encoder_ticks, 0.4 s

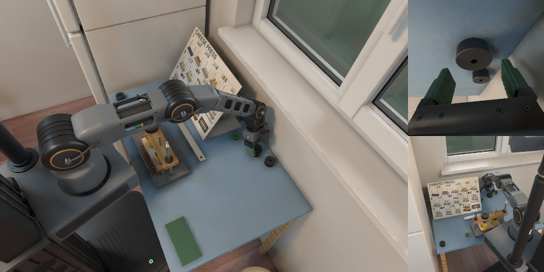R joints 17 80 45 -25 50 -93, 643 -241 48, 1 -34 -94, 100 2 0, 78. Torso joints 572. Base. Camera 44 -526 965, 42 41 -81, 74 -68 3
2241,2963,2565,1767,2620,991,78,572,0,0,2048

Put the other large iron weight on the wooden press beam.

2241,3018,2512,1766,2617,992,78,572,0,0,2048
